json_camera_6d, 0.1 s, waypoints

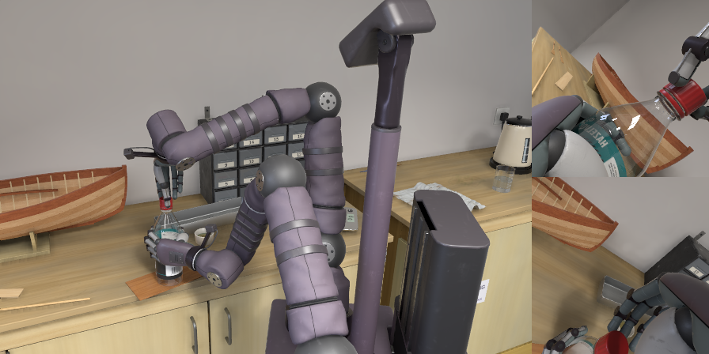R -267 58 1295, -1 92 39, -23 -38 90, 30, tips 9 19 139, 23 63 141, 4 65 141, -12 56 136, -27 58 121. L -278 144 1370, -32 -36 88, 95 -6 32, 26, tips 16 -21 138, 21 -63 139, 4 -62 139, -12 -63 136, -27 -72 120. Camera 806, 1 -92 -39
{"right": {"position": [-0.267, 0.058, 1.295], "rotation": [-0.972, 0.083, -0.219, -0.234, -0.377, 0.896], "gripper": 0.030, "thumb": [0.009, 0.019, 0.139], "index": [0.023, 0.063, 0.141], "middle": [0.004, 0.065, 0.141], "ring": [-0.012, 0.056, 0.136], "little": [-0.027, 0.058, 0.121]}, "left": {"position": [-0.278, 0.144, 1.370], "rotation": [0.058, -0.932, -0.358, 0.946, -0.063, 0.318], "gripper": 0.026, "thumb": [0.016, -0.021, 0.138], "index": [0.021, -0.063, 0.139], "middle": [0.004, -0.062, 0.139], "ring": [-0.012, -0.063, 0.136], "little": [-0.027, -0.072, 0.120]}}

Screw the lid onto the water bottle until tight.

{"right": {"position": [-0.268, 0.059, 1.294], "rotation": [-0.974, 0.080, -0.213, -0.227, -0.378, 0.898], "gripper": 0.072, "thumb": [0.015, -0.002, 0.139], "index": [0.021, 0.085, 0.140], "middle": [0.005, 0.084, 0.141], "ring": [-0.012, 0.081, 0.136], "little": [-0.027, 0.085, 0.121]}, "left": {"position": [-0.277, 0.144, 1.371], "rotation": [0.055, -0.931, -0.361, 0.946, -0.067, 0.319], "gripper": 0.012, "thumb": [0.016, -0.033, 0.136], "index": [0.020, -0.058, 0.138], "middle": [0.004, -0.062, 0.139], "ring": [-0.012, -0.063, 0.136], "little": [-0.027, -0.069, 0.120]}}
